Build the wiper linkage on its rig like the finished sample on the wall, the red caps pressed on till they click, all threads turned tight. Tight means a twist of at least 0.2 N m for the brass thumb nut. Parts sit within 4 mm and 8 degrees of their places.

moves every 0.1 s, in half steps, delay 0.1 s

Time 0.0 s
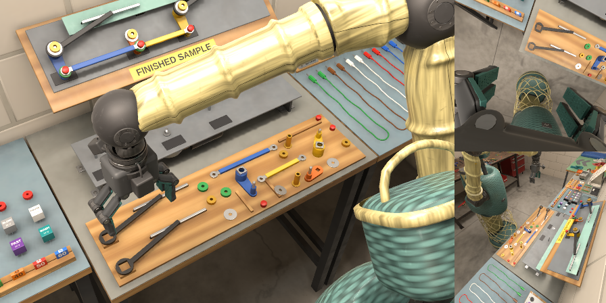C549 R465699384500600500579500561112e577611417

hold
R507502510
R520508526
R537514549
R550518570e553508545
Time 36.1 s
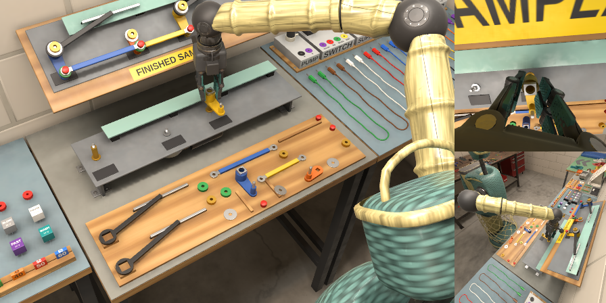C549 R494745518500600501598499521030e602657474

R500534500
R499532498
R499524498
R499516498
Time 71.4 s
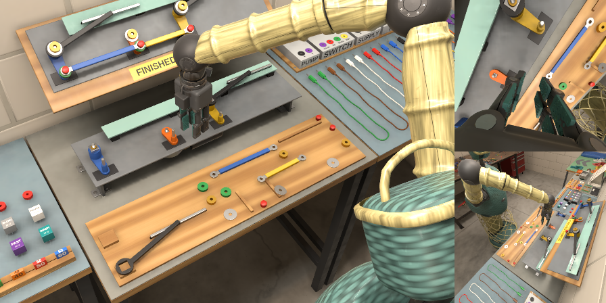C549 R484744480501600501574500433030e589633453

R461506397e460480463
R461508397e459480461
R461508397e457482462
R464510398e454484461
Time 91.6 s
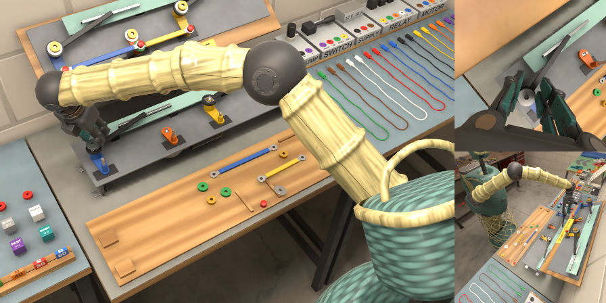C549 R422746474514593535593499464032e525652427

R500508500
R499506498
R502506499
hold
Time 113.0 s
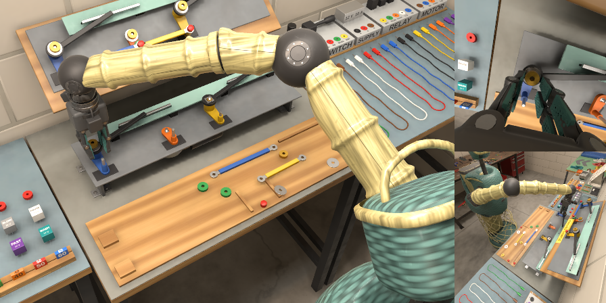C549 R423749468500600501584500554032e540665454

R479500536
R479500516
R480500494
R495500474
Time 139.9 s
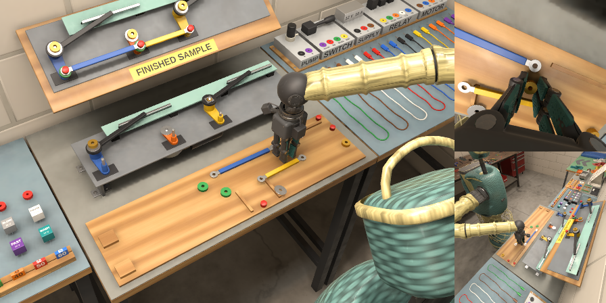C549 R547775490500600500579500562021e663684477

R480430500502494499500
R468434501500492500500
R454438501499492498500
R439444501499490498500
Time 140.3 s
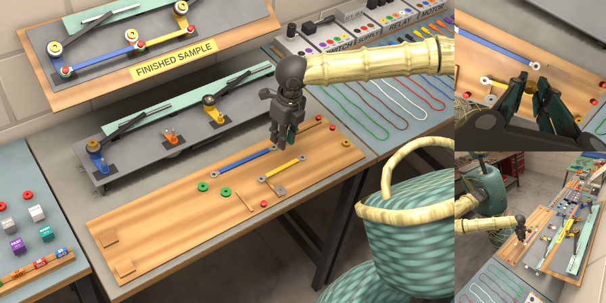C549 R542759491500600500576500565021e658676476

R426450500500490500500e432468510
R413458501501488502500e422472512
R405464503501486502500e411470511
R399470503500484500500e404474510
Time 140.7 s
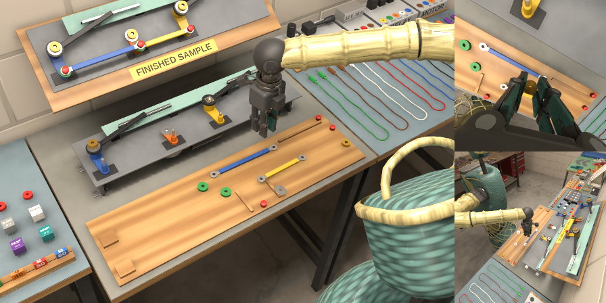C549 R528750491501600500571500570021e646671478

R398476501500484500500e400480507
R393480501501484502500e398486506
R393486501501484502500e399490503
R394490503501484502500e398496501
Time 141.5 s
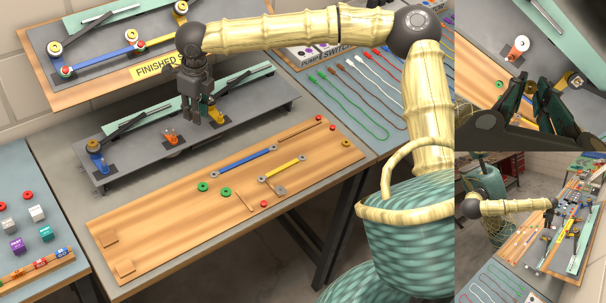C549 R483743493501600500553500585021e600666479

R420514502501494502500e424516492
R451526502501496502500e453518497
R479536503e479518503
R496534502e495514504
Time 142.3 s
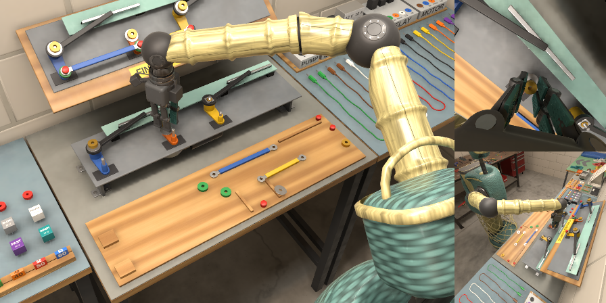C549 R465752493500600500548500588021e583672479

hold
hold
hold
hold
hold
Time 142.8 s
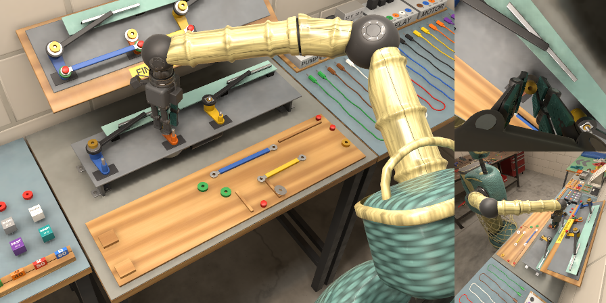C549 R465753493500600500548500588021e583672479

hold
R499502498
R500504500
R500508500500502500500
R500508500
R499508498
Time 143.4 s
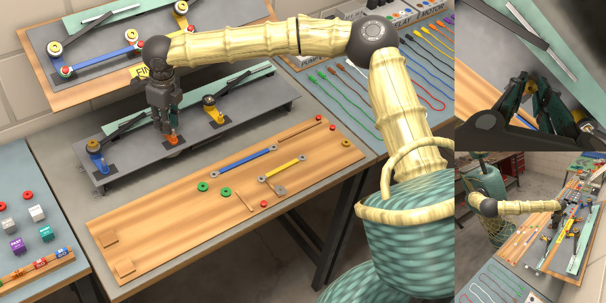C549 R465754494500600500549500587021e583673479

R499506498
R500498500
hold
hold
hold
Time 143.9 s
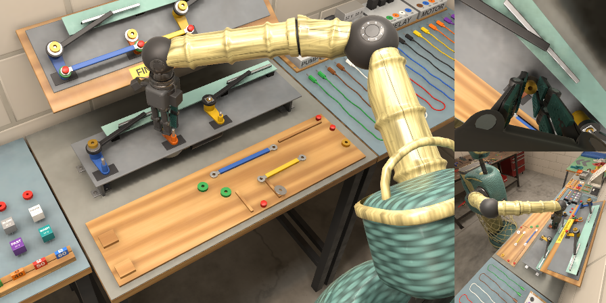C549 R465755494500600500549500587021e582673479

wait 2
R499498498500526500500
R499498498500554500500
R499498498500564500500e493482490
R499498498500558500500
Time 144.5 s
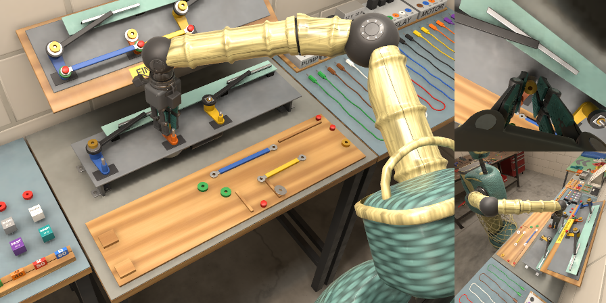C549 R465755494500600500569500572021e582670478

R500498500500538500500
hold
hold
hold
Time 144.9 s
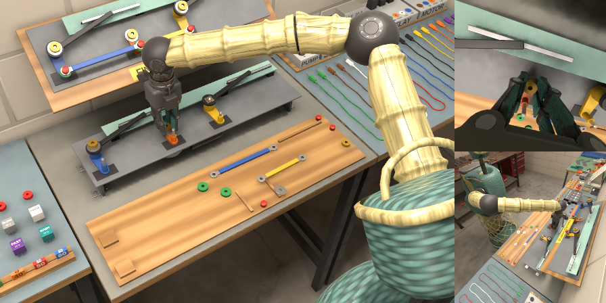C549 R465755494500600500584500555021e581668477

R499498498500500500510
hold
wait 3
R500500500
R503504501
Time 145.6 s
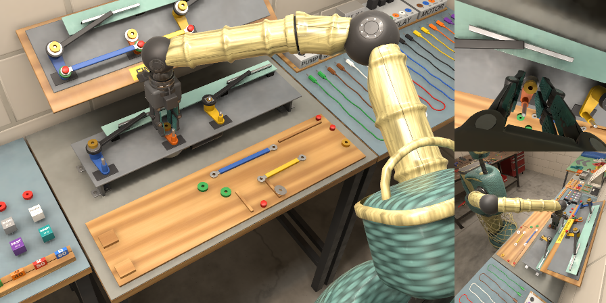C549 R465755493500600500584500555031e581668477

R510510502
R505510511e505510507
R491504524e491514504
R479500522e480514500
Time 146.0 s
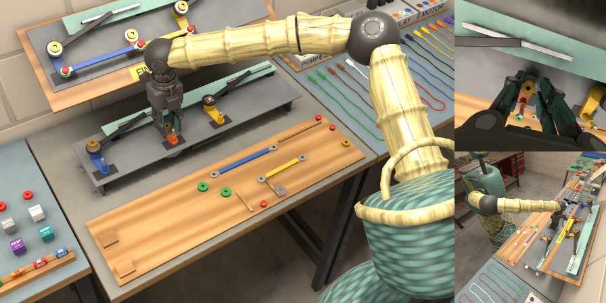C549 R466756494500600500584500555032e582669477

R475500507
R486500484
R506498469
R517498460
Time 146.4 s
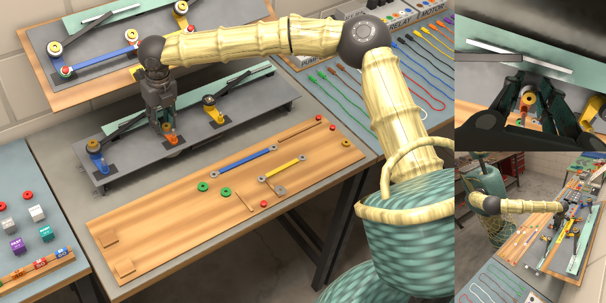C549 R462756496500600500584500555033e578671477

R521498458e525486502
R524498470500500500500e526492504
R524498489
R512498512
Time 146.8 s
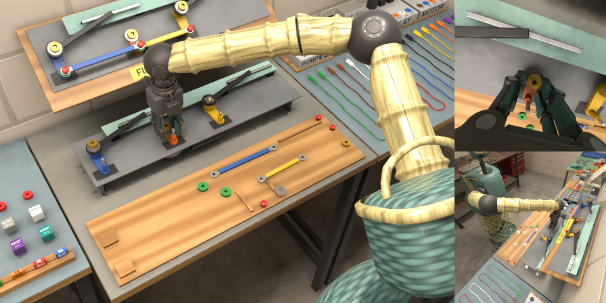C549 R467756489500600501584499555032e583668477

R493498529
R481500537
R476500539
R479500527e478514501
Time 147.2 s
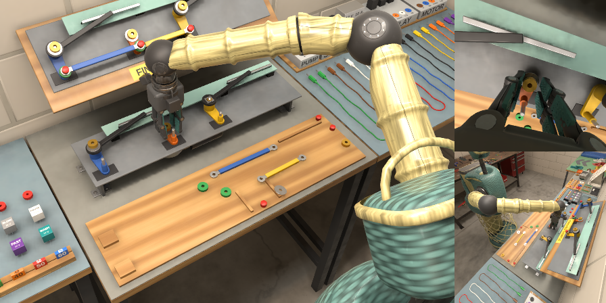C549 R466756494500600500584500555032e582669477

R479500507e480510500
R485500485
R501500469
R517498460
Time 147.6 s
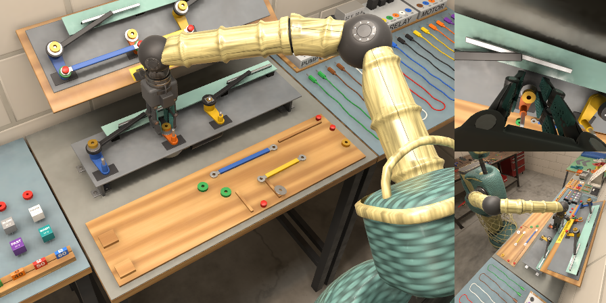C549 R462756496501600500584500555032e578670477

R523498457
R521498469e526494504
R521498488
R512498512
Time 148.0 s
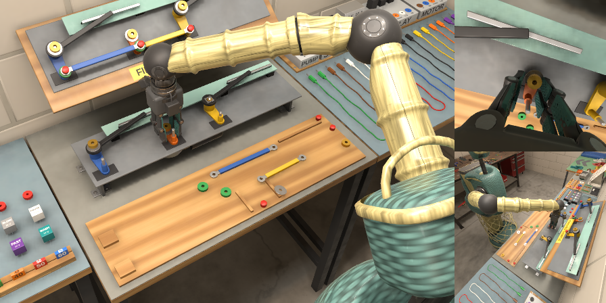C549 R467756489500600501584499555032e583667477

R496500530
R482502534
R478500538
R478500529
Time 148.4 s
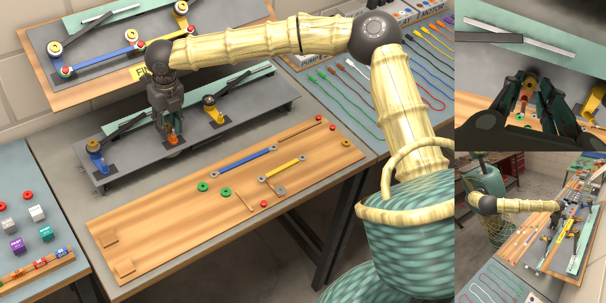C549 R466756494500600500584500555032e582669477

R477500508e478512499
R486500484e488502497
R503500468e507490497
R518498461e522486499
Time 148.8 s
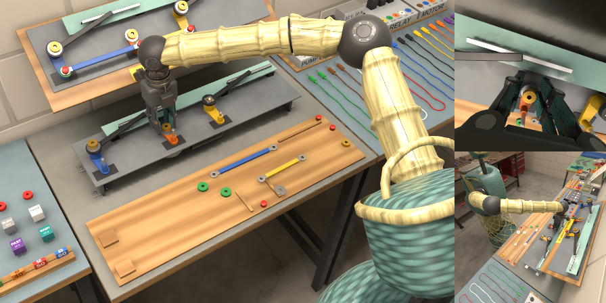C549 R462756496501600500584500555032e578671477

R523498457
R522498471
R519498489
R512498512
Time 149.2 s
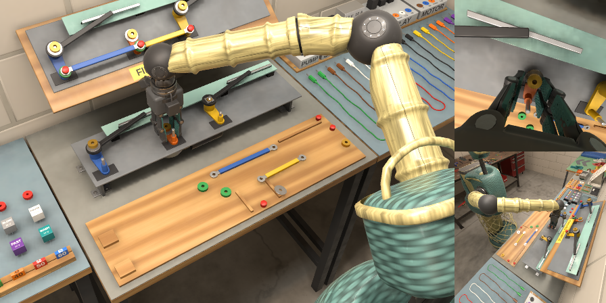C549 R467756489500600501584499555032e583667477

R498500529
R488502527
R492502517
hold
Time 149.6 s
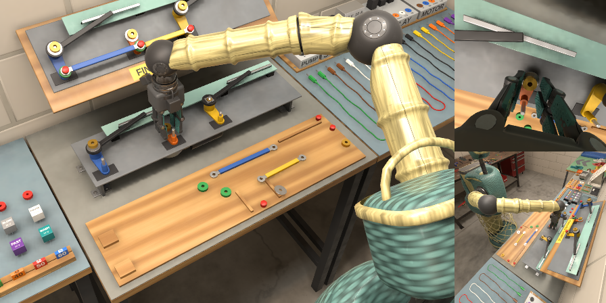C549 R466756493500600500584500555032e582668477

hold
R502500504
hold
hold
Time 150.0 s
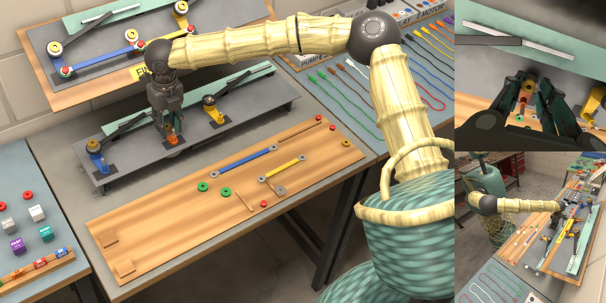C549 R466756494500600500584500555032e582668477

hold
R493500518e493512503
R483500531
R477500521
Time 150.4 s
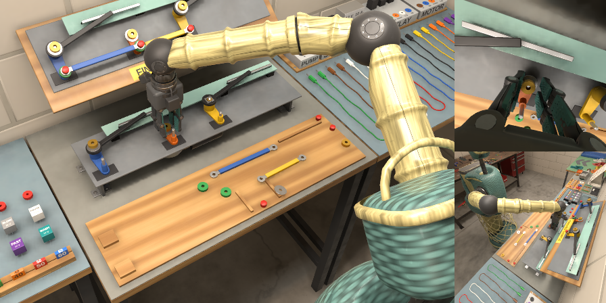C549 R466756495500600500584500555033e581669477

R479500496
R496498476
R513498466
R522498460e525488502
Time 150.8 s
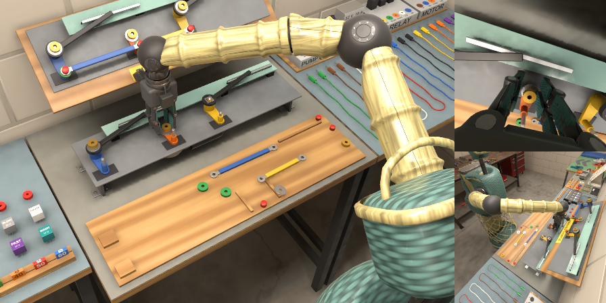C549 R463756496501600500584499555032e578670476

R521498462e526492504
R522498480
R520498500
R505498522
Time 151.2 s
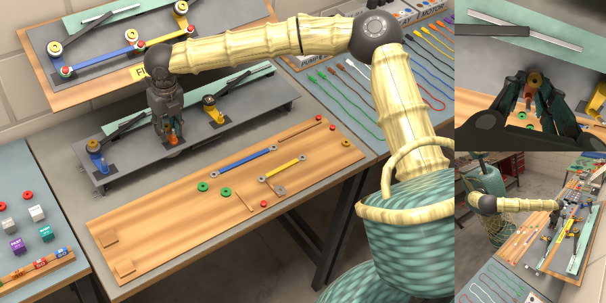C549 R467756489500600501584499555031e583667477

R487500534
R478500540
R478500538e477518502
R478498520
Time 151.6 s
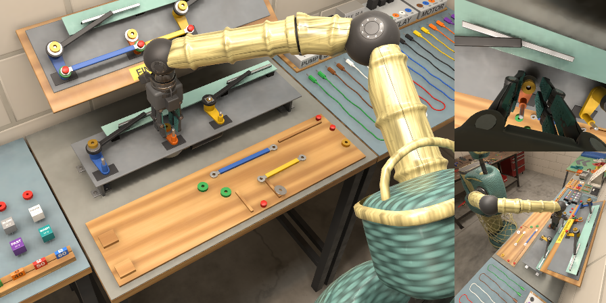C549 R465756495500600500583500555032e581669477

R481498497
R493498475
R512500462
R521498458e525486502
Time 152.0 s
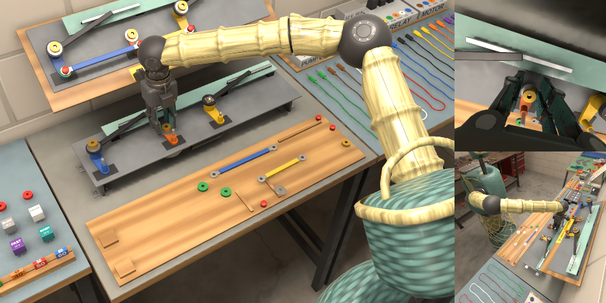C549 R463756496501600500584499555032e578670477

R523498463e526490504
R520498480
R521498502
R505498522
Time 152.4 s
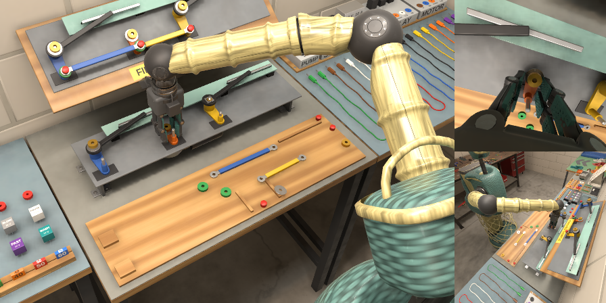C549 R467756489500600501584499555031e583667477

R487500534
R478500538e477518502
R477500537e477518502
R479500518
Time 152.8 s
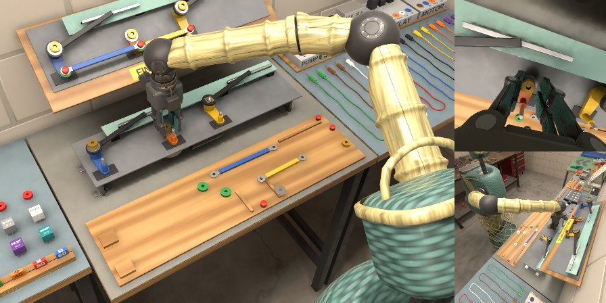C549 R465756496500600500584500555032e580670478

R479500496
R494500476
R513498466
R521498458e525490502
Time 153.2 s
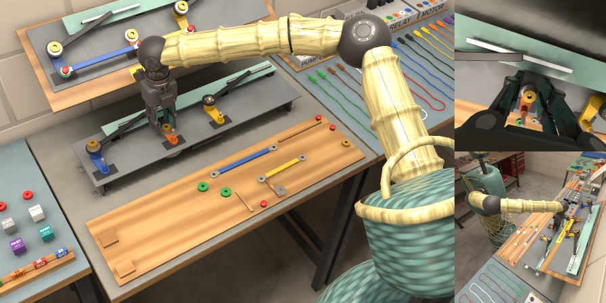C549 R463756496501600500584499555033e578670477

R522498462
R522498480
R521498502
R505500522
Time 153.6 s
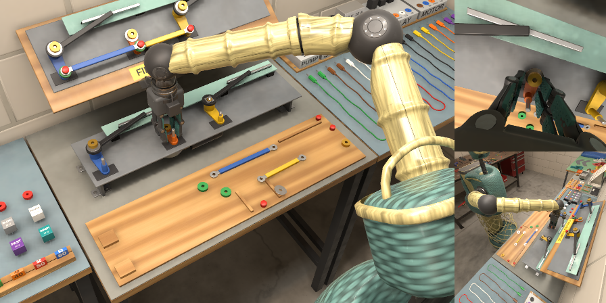C549 R467756489500600501584499555031e583667477

R487500534
R478500540
R478500538e477518502
R478500519
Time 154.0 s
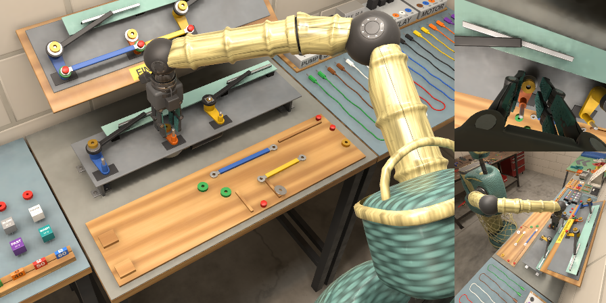C549 R465756495500600500583500555032e581669477

R481500497
R494500476
R510498467
R510498474
